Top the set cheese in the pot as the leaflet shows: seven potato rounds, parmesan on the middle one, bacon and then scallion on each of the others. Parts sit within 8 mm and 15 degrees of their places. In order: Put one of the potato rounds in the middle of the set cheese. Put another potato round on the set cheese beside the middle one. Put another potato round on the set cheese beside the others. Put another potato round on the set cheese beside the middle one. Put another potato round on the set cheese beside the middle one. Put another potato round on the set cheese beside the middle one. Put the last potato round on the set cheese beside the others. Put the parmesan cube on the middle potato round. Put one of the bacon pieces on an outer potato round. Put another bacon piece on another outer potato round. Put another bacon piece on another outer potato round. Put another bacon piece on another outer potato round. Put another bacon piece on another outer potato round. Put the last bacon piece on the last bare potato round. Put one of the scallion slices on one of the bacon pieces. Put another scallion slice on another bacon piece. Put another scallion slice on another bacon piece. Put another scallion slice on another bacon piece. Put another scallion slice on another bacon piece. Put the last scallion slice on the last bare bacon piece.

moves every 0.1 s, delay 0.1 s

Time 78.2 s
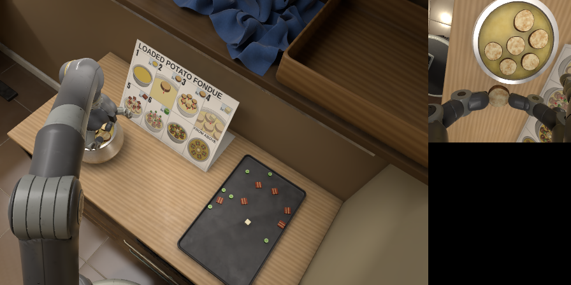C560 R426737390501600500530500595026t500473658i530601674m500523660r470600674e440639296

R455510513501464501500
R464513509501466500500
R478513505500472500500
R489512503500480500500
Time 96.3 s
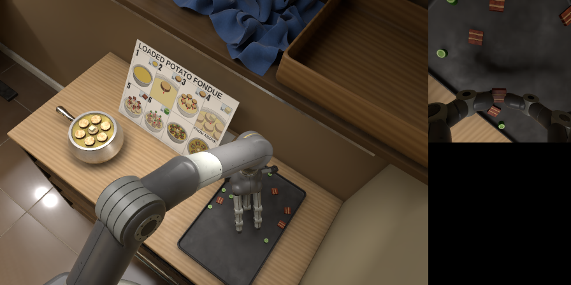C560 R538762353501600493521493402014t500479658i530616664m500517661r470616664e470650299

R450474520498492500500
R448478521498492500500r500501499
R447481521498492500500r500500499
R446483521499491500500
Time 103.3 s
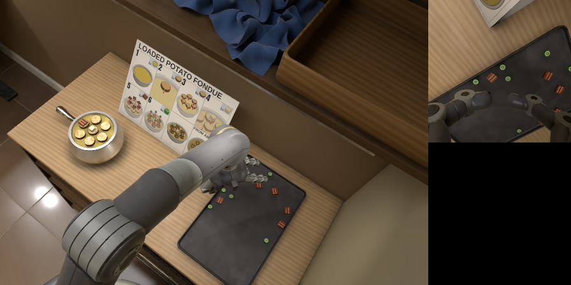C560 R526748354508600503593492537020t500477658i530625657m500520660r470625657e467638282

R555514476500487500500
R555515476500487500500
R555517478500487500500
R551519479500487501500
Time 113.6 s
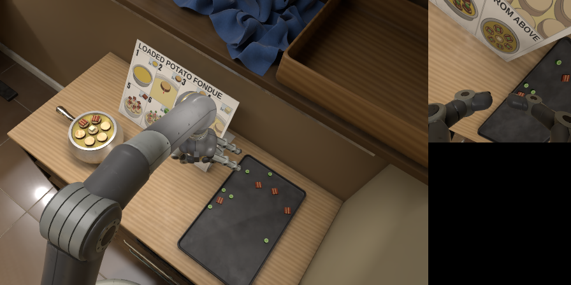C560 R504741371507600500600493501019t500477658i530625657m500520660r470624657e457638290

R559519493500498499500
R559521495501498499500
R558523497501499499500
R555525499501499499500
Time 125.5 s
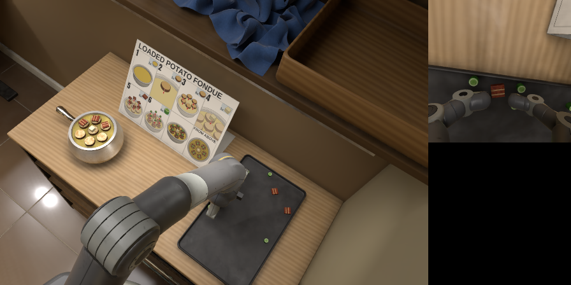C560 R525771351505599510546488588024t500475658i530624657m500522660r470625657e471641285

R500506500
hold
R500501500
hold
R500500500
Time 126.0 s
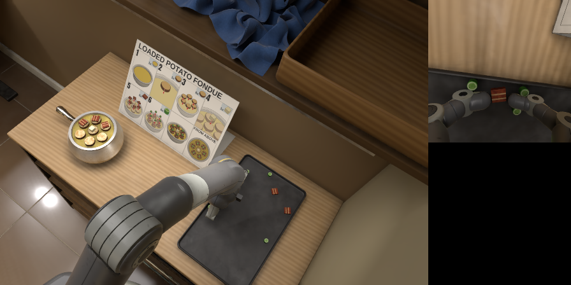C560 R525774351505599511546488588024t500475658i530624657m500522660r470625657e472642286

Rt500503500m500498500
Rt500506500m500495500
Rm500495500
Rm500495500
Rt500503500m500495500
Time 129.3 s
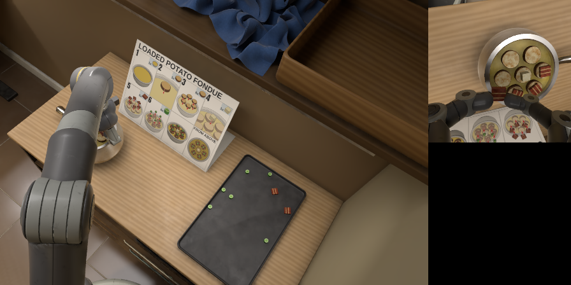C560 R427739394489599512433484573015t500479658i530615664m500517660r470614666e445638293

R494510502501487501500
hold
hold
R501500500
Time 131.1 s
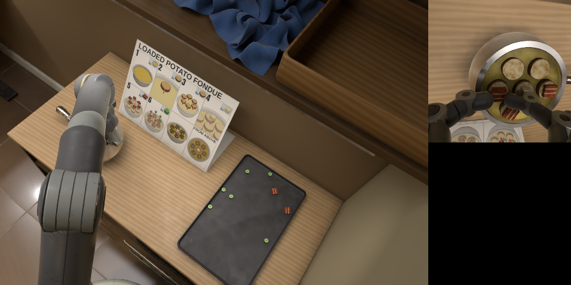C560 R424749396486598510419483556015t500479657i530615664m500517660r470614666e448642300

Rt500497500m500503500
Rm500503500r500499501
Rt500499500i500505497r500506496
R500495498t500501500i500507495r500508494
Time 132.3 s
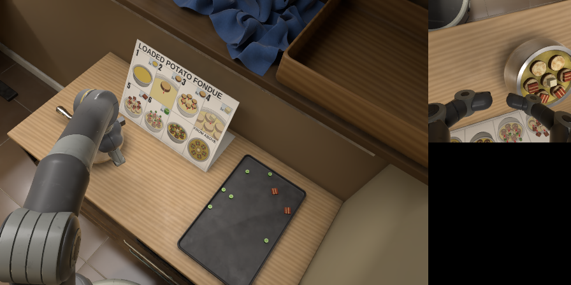C560 R436737374490599514442483580019t500477658i530624657m500520661r470624658e444628274

R549504464498526499500
R552507468498526500500
R555508472498525500500
R557509478498525500500
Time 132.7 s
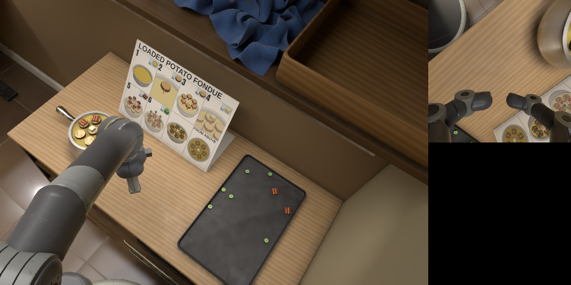C560 R454738359496599515474484595019t500477658i530625657m500520661r470625657e441624262

R558510483498526500500
R559511487498526499500
R559512491498525499500
R560512494499525499500
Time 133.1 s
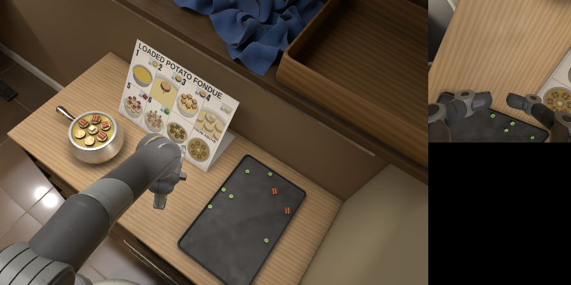C560 R483743349502599513519487597019t500477658i530625657m500520661r470625657e446624262

R561512498499526500500
R561512501499526500500
R560512504499525499500
R560513507499525499500
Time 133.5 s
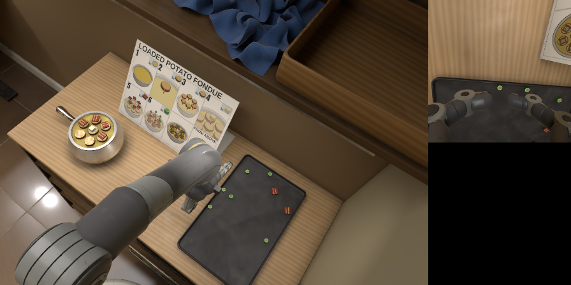C560 R510748347505599509555489583019t500477658i530625657m500520661r470625657e457629271

R560513510500525500500
R559514512500526500500
R559514514500526500500
R558514516500525500500
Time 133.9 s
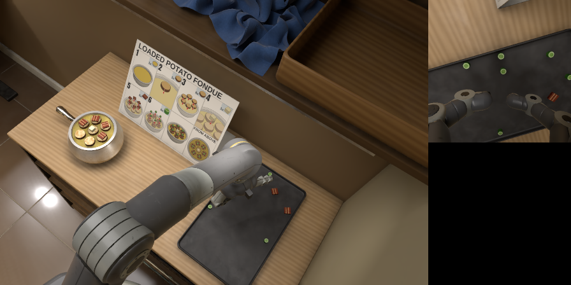C560 R534753349507600506580491559019t500477658i530625657m500520661r470625657e471640283

R558515518500525500500
R553516519500525499500
R545516518500526499500
R534514515501523500500
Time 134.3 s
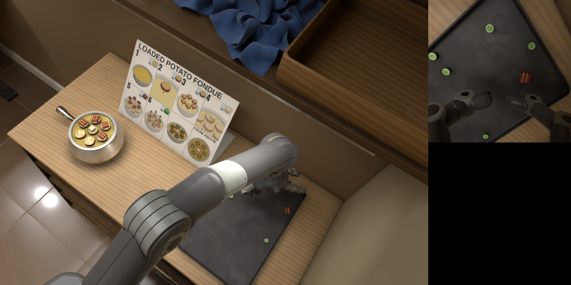C560 R559760356507600501597493523019t500477658i530625657m500520661r470625657e485659296

R522512511501517500500
R511508506501510499500
R503504503
hold
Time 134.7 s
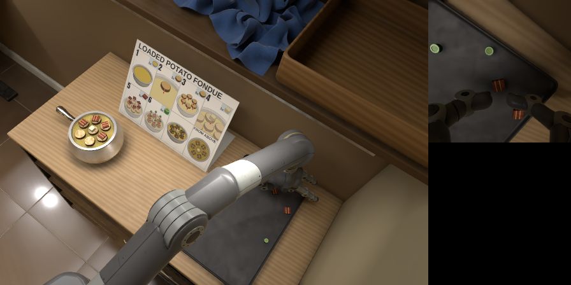C560 R573766361506600499599494492019t500477658i530625657m500520661r470625657e493674302

hold
R500499500500500500500
hold
R500503500t500498500m500503499
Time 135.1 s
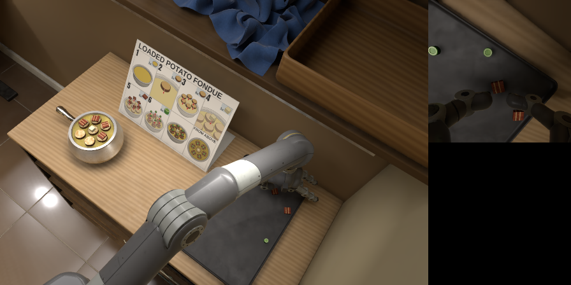C560 R573766361507600499599493490019t500477658i530625657m500520661r470625657e493674303

R500510500
R500514501
R500514501m500501500
R500512500
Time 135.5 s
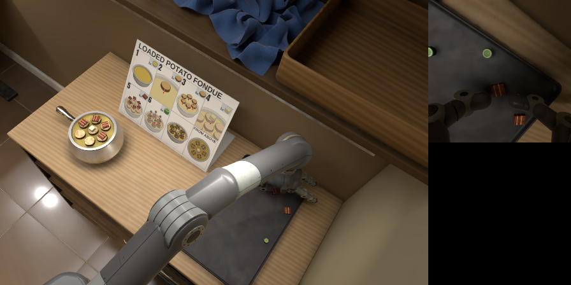C560 R573769361507600499599493490023t500476658i530625657m500522660r470625657e493676303

R500508500
R500504500
hold
hold
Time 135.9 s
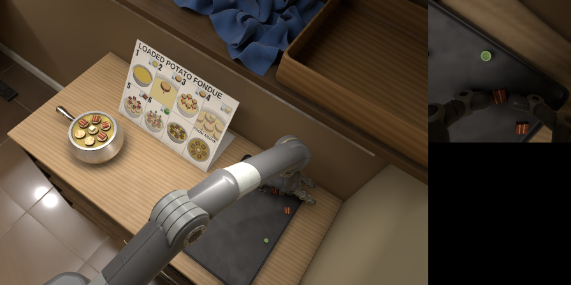C560 R573774361507600499599493490024t500476657i530625657m500523660r470625657e494677304

R500499500500499500500
hold
hold
Rt500505500m500496500
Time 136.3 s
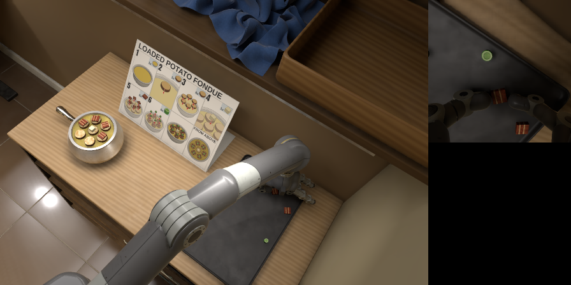C560 R573774361507600499599493491024t500476657i530625657m500523660r470625657e494677303

hold
Rm500495500
Rt500503500m500495500
Rt500503500
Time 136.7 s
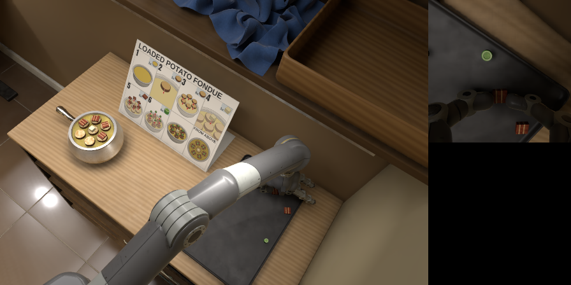C560 R573774361507600499599493491015t500480657i530625657m500518660r470625657e494677303

Rt500499500i500499501m500499499r500499501
R500500500i500496504r500497503
R500498500i500495505m500499499r500496504
R498492499t500501499m500497499
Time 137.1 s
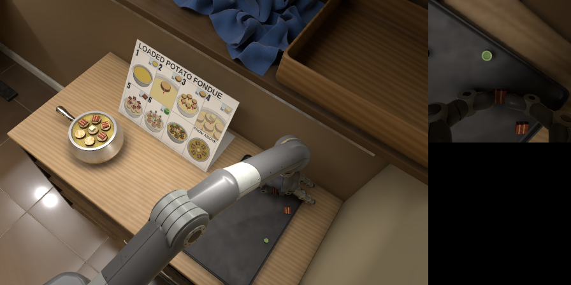C560 R573773361507600499599493491015t500479658i530623659m500517659r470623658e494677303

R494484498m500498500
R484478495r500499501
R472474492r500499501
R460471490
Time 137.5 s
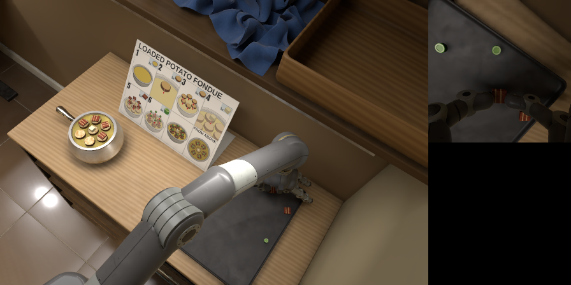C560 R568766360507600500599493491015t500479658i530618663m500517660r470621661e490670302

R451472489
R446475489499495500500
R443478490499486501500
R441481491499477501500
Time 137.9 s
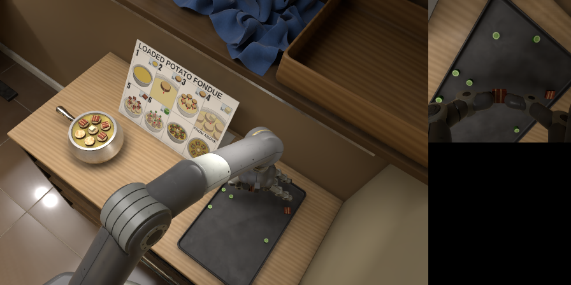C560 R546754356508600500600492497015t500479658i530618663m500517660r470620661e475650295

R440483493499469501500
R440484495499464502500
R440485497499463502500
R440487498498463501500
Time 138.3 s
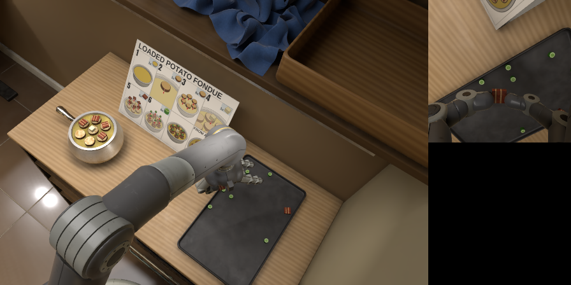C560 R520747353506600504590493544015t500479658i530618663m500517660r470620661e461636283

R439488500498463501500
R439489503499463502500
R439491505499463501500
R439492508498463501500
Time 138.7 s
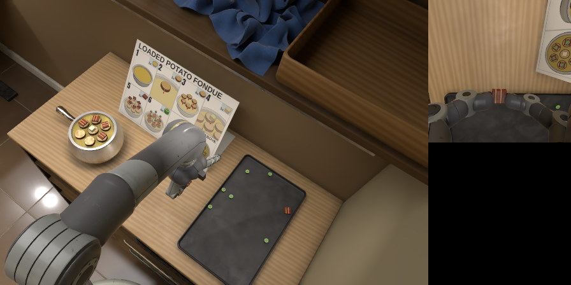C560 R496742354504600505558494581015t500479658i530618663m500517660r470620661e451628273

R439492510498463501500
R441493512499464501500
R441494515499464501500
R441495518499463501500
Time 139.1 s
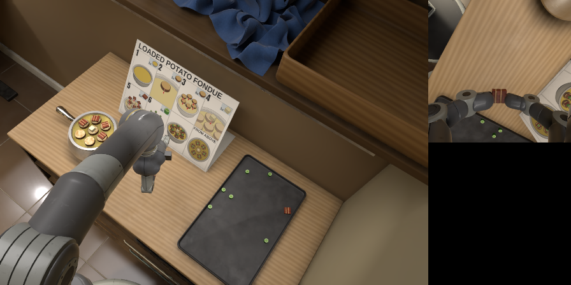C560 R466738359501600505498495600015t500479658i530618663m500517660r470620661e445626269

R442497521499463501500
R444498523499464500500
R445499527499464500500
R446501530500464500500
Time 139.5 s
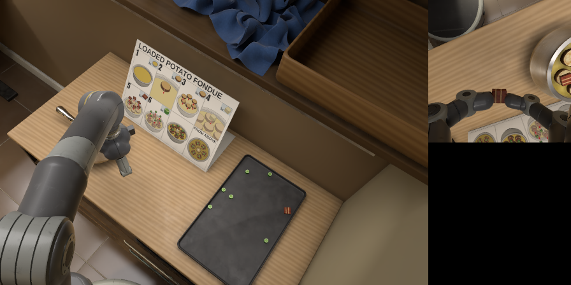C560 R440737369499600502444497583015t500479658i530618663m500517660r470620661e442628275

R449503533500465500500
R454505534500464500500
R462509533500464500500
R474511526500468501500
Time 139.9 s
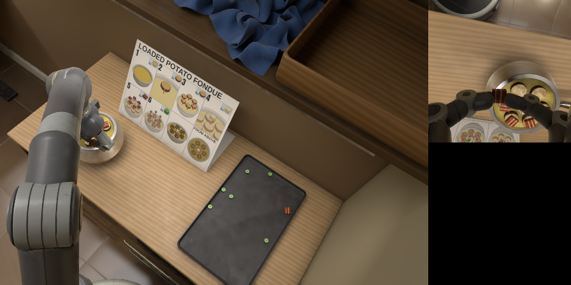C560 R421738382499600501411499546015t500479658i530618663m500517660r470620661e442635291

R485511517501476501500
R493508509501485500500
R497504503501494500500
hold
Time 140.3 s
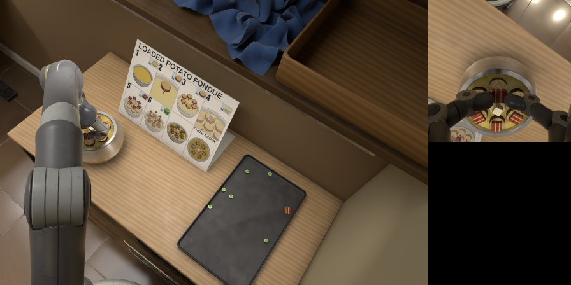C560 R413743391499600499400499508015t500479658i530618663m500517660r470620661e441643301

hold
hold
hold
R501505500
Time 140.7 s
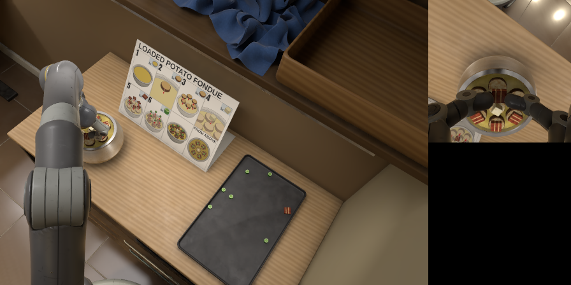C560 R413743391498600500400498509015t500479658i530618663m500517660r470620661e442643301

R502510500
R501512500
R500510500
R500507499
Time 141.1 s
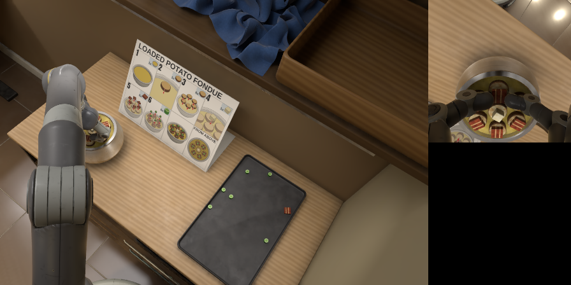C560 R413747391498600500400498509015t500479658i530618663m500517660r470620661e442644302

R500505499
hold
R500500500
hold
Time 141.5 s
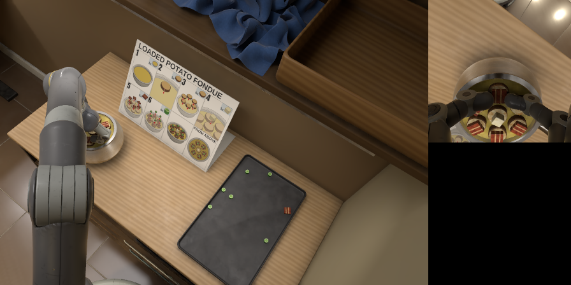C560 R413749391498600500400498509015t500479658i530618663m500517660r470620661e442644303

hold
Rt500501500i500501499
Rt500501500i500501500m500499500
Rt500498500m500502500
Rt500497500i500501499m500503500
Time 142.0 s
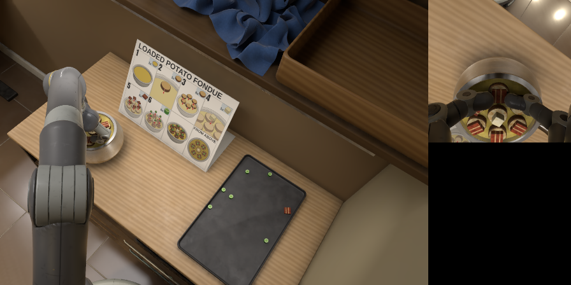C560 R413749391498600500400498509015t500479658i530617663m500517660r470620661e442644303

hold
Rt500499500i500504497m500502500r500502498
R501496499i500505496r500504497
R502490499i500505496r500504496
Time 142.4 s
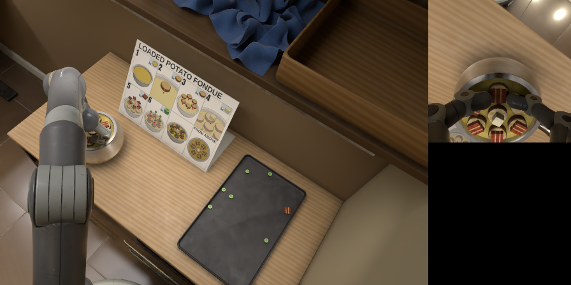C560 R413749391498600500400498509020t500477658i530619662m500520660r470620661e442644303

R506484495500505500500r500504496
R513479489500514500500i500502498
R523479483500524500500
R533482478500532501500i500502498
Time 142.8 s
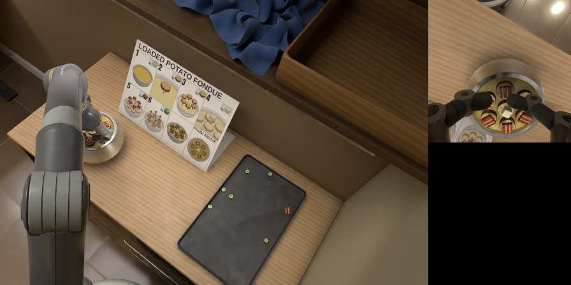C560 R416743388498600500402498519020t500477658i530623659m500520660r470624658e442640298

R540488475500536501500i500503497
R543493475500537500500
R544496476500537500500
R545499477500536501500
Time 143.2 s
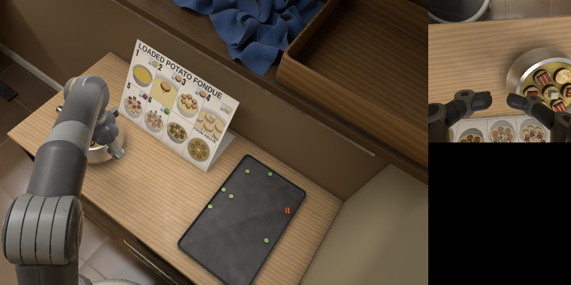C560 R432737378498600503425497566020t500477658i530622659m500520660r470624657e443632284

R546501478500536501500
R546502479500537500500
R546503481500537500500
R547504482500537500500
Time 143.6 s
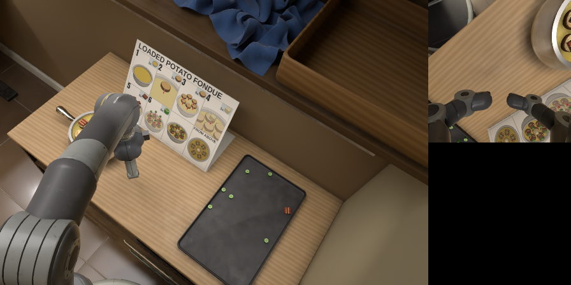C560 R455737367499600505480495598020t500477658i530622659m500520660r470624657e444628275

R547505483500536500500
R547506483500536500500
R547507484500537499500
R548507486500537499500
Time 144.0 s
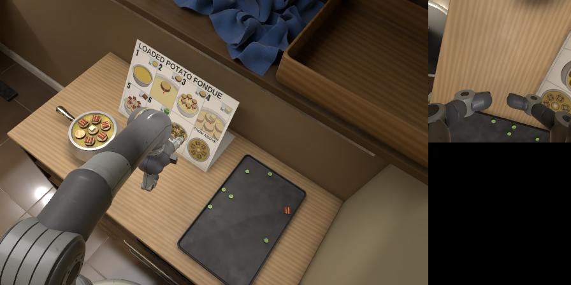C560 R476740359501600505537495593020t500477658i530622659m500520660r470624657e446627271

R547507487500536499500
R548508488500537499500
R548508489500537499500
R548509490500536499500
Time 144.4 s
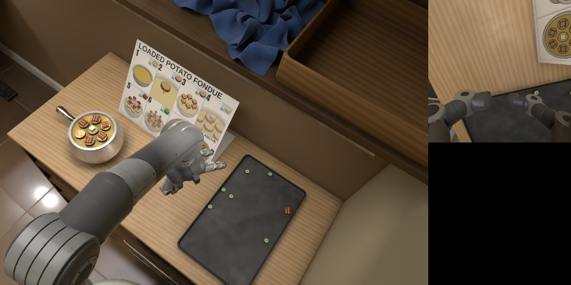C560 R497743353504600503582495557020t500477658i530622659m500520660r470624657e451629273

R548509490500536499500
R548509491500537499500e511511517
R548509492500537498500
R548510493500536498500
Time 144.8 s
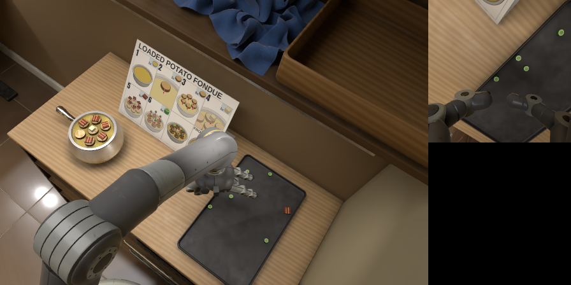C560 R519747348506600500600494503020t500477658i530622659m500520660r470624657e457633280

R549511494500536498500
R549511494500537499500
R549511496500537499500
R549511496500536498500
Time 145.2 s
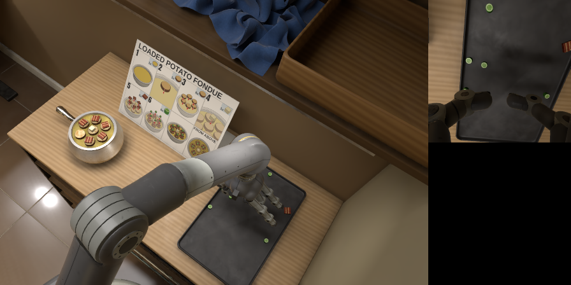C560 R541752345505600496585493448020t500477658i530622659m500520660r470624657e466641290

R549512497500536498500
R549513498500536499500
R548514499500537499500
R547515500500537499500
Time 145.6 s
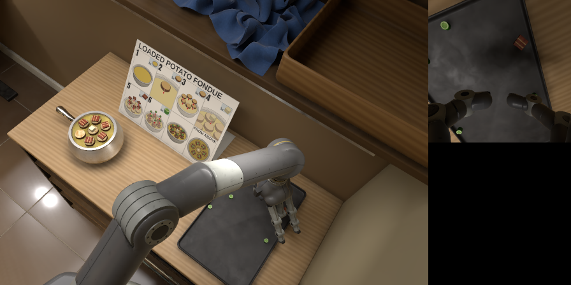C560 R563757343503600492544492410020t500477658i530622659m500520660r470624657e478656299

R541515501500536499500
R535514500500536499500
R525512501500532499500
R515511501500524499500
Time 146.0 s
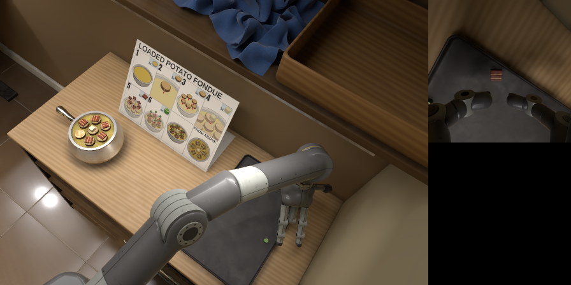C560 R579763343498600490488490401020t500477658i530622659m500520660r470624657e493677304

R507508501500515499500
hold
hold
R500499500501500500500
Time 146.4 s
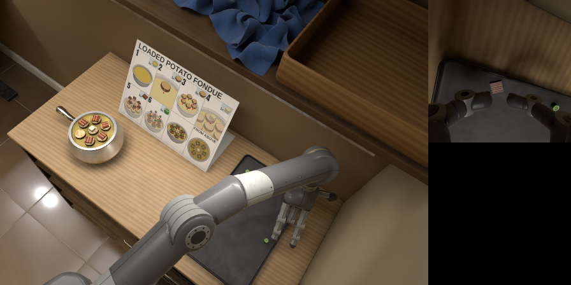C560 R582766344497600491470490405020t500477658i530622659m500520660r470624657e498685304

hold
hold
R500507500500501500500t500498500m500502500
R500513500
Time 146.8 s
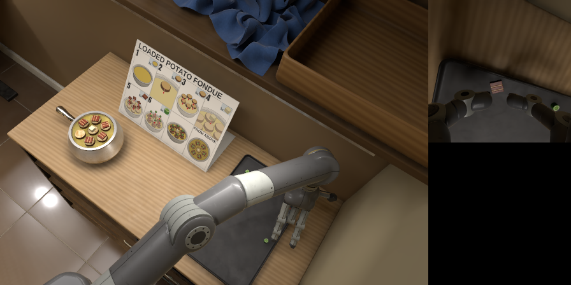C560 R582766344497600491469491405020t500477658i530622659m500520660r470624657e498684304

R500515500500501500500m500502500
R499513500
R499510500
R500506500
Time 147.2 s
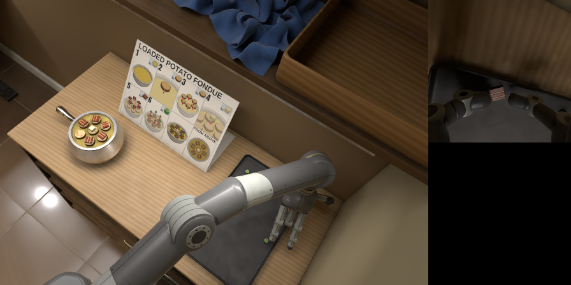C560 R582773344497600491468491406024t500475658i530622659m500522660r470624657e498686304

R501503500
hold
hold
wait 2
Rt500505500i500503498m500496500
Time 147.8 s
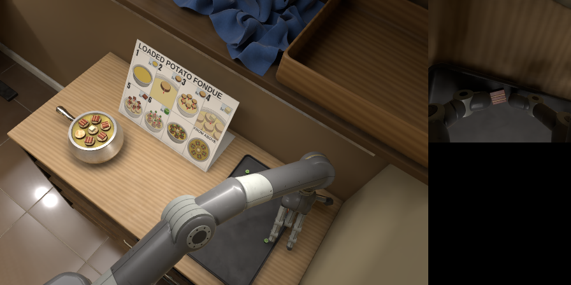C560 R582774344497600491468491406024t500475658i530622659m500522660r470624657e498687305

Rt500506500m500495500
Rm500495500
Rt500504500m500495500
Rt500499500m500498499
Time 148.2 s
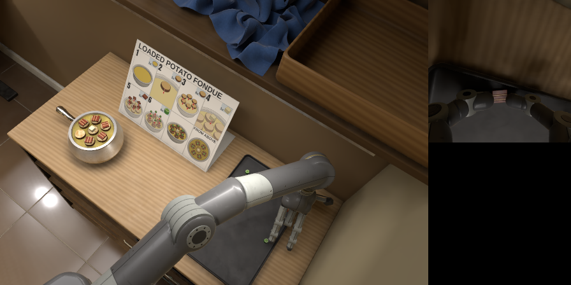C560 R582774344497600491468491406016t500480658i530624657m500519661r470624657e498687305

Rt500499499i500497503r500497503
R500500500i500494505m500498498r500495505
R499498500t500501499i500493506m500497499r500494505
R499495500r500496503
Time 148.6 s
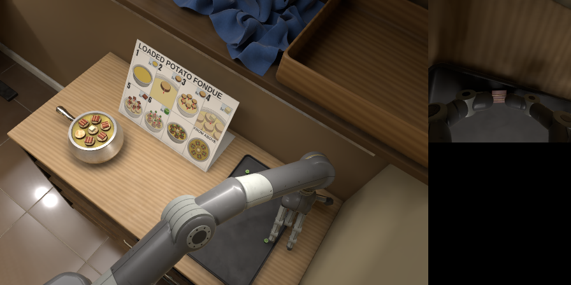C560 R582774344497600491468491406016t500479658i530622659m500518660r470622659e498687305

R497488501i500497503r500499501
R492481502499499500500i500498502r500498502
R480474505499495500500i500499501r500497502
R468469509499489500500i500502498r500500499
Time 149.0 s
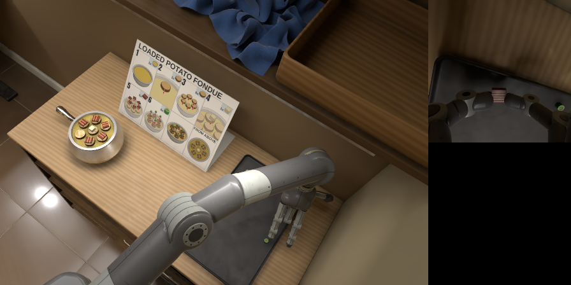C560 R579767344497600491470490405015t500479658i530617664m500517660r470618663e496684305

R456468513499483500500
R448471515499480501500r500499500
R444476516498479501500
R443479516498479500500
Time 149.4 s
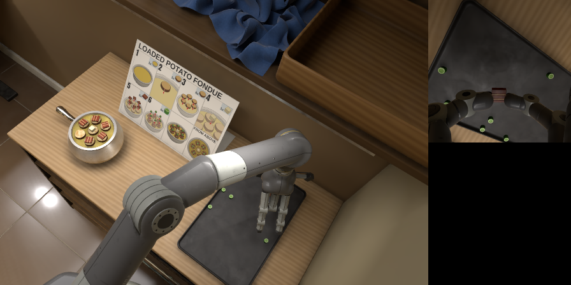C560 R563756350499600490491490401015t500479658i530616665m500517660r470618662e480666306

R442482517498479500500
R441484517498478501500
R441486517498478501500
R441487517498479500500
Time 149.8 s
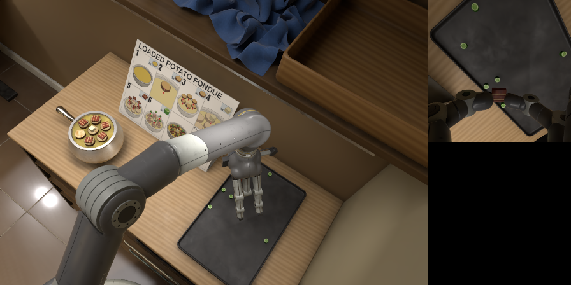C560 R534747358504599489528488405015t500479658i530615665m500517660r470615664e462651304

R441488517499479500500
R441490517499479500500
R441491516499479500500
R440492517498479500500
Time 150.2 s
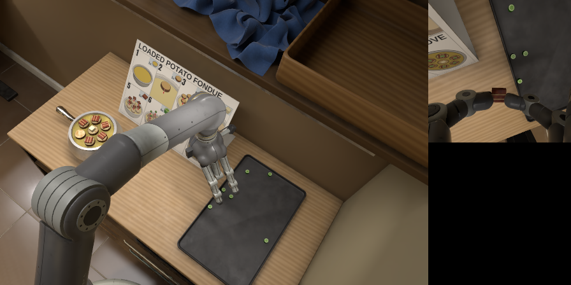C560 R508742366509599489557486419015t500479658i530615665m500517660r470615664e448642299

R441493517498479500500
R440494517499479500500
R440494517500479500500
R440495516499479500500
